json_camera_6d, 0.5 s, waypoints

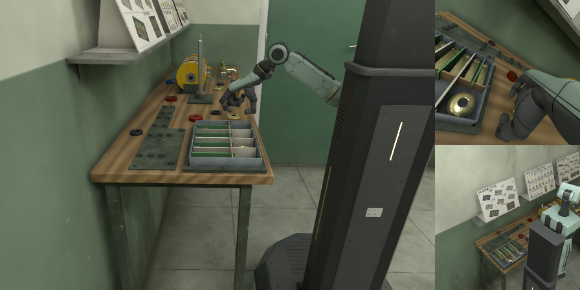R 78 -119 1114, -3 90 43, -96 -16 25, 27, tips 22 24 129, 22 88 131, 8 52 89, -14 48 80. Base. Camera 407, 2 -90 -43
{"arm": {"position": [0.078, -0.119, 1.114], "rotation": [-0.290, 0.405, -0.867, -0.956, -0.155, 0.248], "gripper": 0.027, "thumb": [0.022, 0.024, 0.129], "index": [0.022, 0.088, 0.131], "middle": [0.008, 0.052, 0.089], "ring": [-0.014, 0.048, 0.080]}, "base": [0.000, 0.000, 0.000]}

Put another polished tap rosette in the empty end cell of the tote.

{"arm": {"position": [0.071, -0.126, 1.162], "rotation": [0.248, 0.418, -0.874, -0.968, 0.070, -0.241], "gripper": 0.027, "thumb": [0.022, 0.024, 0.129], "index": [0.022, 0.089, 0.131], "middle": [0.008, 0.052, 0.090], "ring": [-0.014, 0.048, 0.080]}, "base": [0.000, 0.000, 0.000]}
